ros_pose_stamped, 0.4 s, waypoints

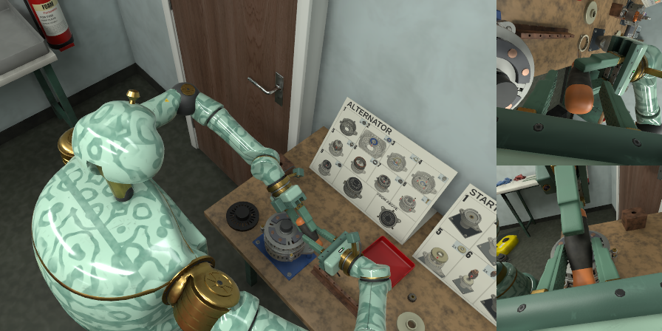R 412 -181 208, -3 97 -24, 100 4 2, 33. L 413 -157 219, 0 -82 -57, 0 -57 82, 56. Base. Camera -71 -521 1283, 38 47 -80, 76 -65 -3
right_pose: {position: {x: 0.4116, y: -0.1807, z: 0.2080}, orientation: {x: -0.543, y: -0.570, z: -0.433, w: 0.440}}
right_gripper: {position: 0.0326}
left_pose: {position: {x: 0.4129, y: -0.1573, z: 0.2193}, orientation: {x: 0.885, y: -0.002, z: 0.000, w: 0.466}}
left_gripper: {position: 0.0560}
base: {forward: 0.0000, left: 0.0000, turn_left: 0.000}

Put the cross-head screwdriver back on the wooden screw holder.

right_pose: {position: {x: 0.4138, y: -0.1842, z: 0.2042}, orientation: {x: -0.545, y: -0.571, z: -0.432, w: 0.437}}
right_gripper: {position: 0.0007}
left_pose: {position: {x: 0.4130, y: -0.0930, z: 0.2518}, orientation: {x: 0.884, y: -0.018, z: 0.018, w: 0.466}}
